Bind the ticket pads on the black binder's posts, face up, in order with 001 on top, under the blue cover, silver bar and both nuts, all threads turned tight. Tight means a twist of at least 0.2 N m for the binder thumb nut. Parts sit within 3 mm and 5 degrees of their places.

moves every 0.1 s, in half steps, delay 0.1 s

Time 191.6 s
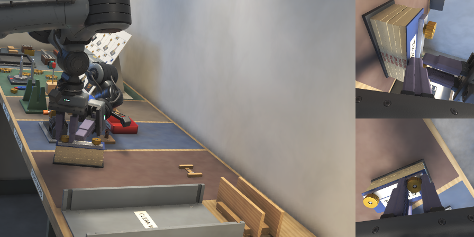C516 R440626601500600500402500518025e465528538 L448627611476534409491406468000e397567705

R500500500500558500500
R500500500500532500500
hold
hold
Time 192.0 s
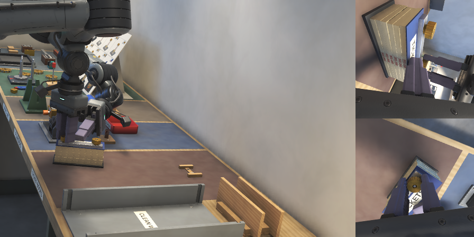C516 R440626601500600500420500560024e466530537 L448627611476534409491406468000e397567705

R500500500500502500521
hold
hold
hold
hold
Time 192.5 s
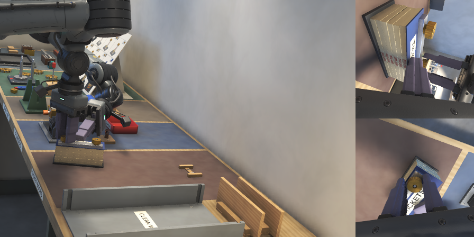C516 R441626601500600500421500561036e466530537 L448627611476534409491406468000e397567705

hold
R498496500 L498502502
R498476500e494474496 L498484504
R504454496500498500500e484442490 L500460512
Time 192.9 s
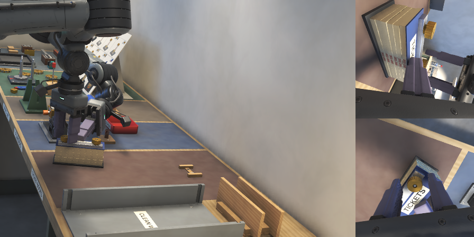C516 R440625600500600500421500561045e465530537 L448626611476534409492406467000e397567705

R528442480504492496500e479444454 L500440526
R554442461510484492500e477464412 L496434538
R571456445514478490500 L489440556
R579470437514476488500 L481450574
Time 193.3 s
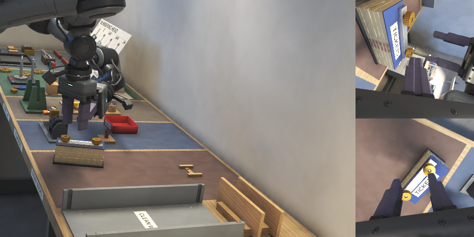C516 R449613595504600505416500554045e461519527 L447614618476534409491406467000e394561711

R583476437514474484500 L479456584
R579478441514474484500 L479458582
R565482451514474482500 L483466566
R548486467512476482500 L489478546500500500500
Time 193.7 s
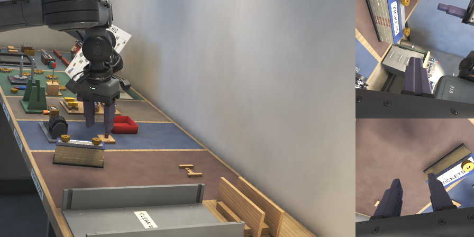C516 R466607581513597518407505537045e453524499 L443604635477534409492406467000e385553721

R528492482510480484500 L492488526
R514496494506484488500 L498494512
R506498498504492494500 L500498504
R502500500502498498500
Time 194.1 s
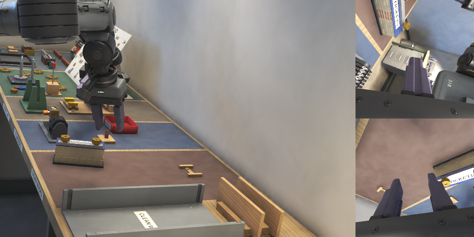C516 R472605578520594527404513524045e447529488 L442601641477534409492406467000e381549723

hold
hold
hold
hold
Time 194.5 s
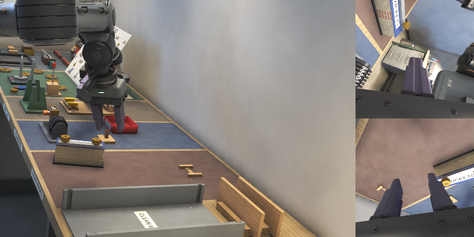C516 R472605578520594528404513524045e446530487 L442601641477534409492406467000e381549723

hold
hold
hold
hold
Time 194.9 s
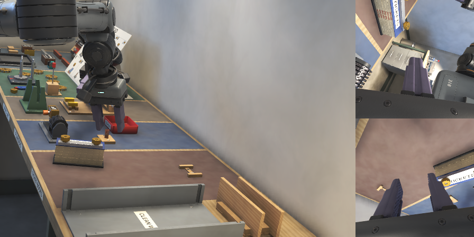C516 R472605578520594528404513524045e446530487 L442601641477534409492406467000e381549723

done
